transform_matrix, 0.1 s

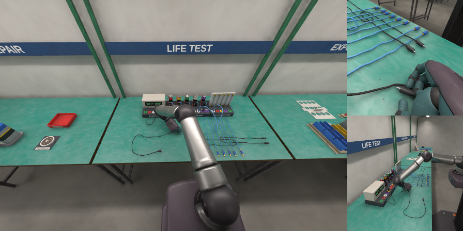R 586 91 1, 22 -43 -88, -89 -45 0, 11, tips 18 29 107, 17 66 108, 6 44 74, -10 40 66, -22 39 59. Base. Camera 22 153 785, 67 -2 -74, -3 -100 0
matrix: 0.398 -0.892 0.216 0.586 -0.780 -0.453 -0.431 0.091 0.482 0.003 -0.876 0.001; gripper: 0.011; thumb: 0.018 0.029 0.107; index: 0.017 0.066 0.108; middle: 0.006 0.044 0.074; ring: -0.010 0.040 0.066; little: -0.022 0.039 0.059
base: 0.000 0.000 0.000

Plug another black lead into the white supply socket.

matrix: 0.398 -0.891 0.217 0.593 -0.780 -0.453 -0.431 0.096 0.483 0.002 -0.876 -0.001; thumb: 0.017 0.028 0.106; middle: 0.006 0.044 0.073; ring: -0.010 0.040 0.065; little: -0.021 0.039 0.059
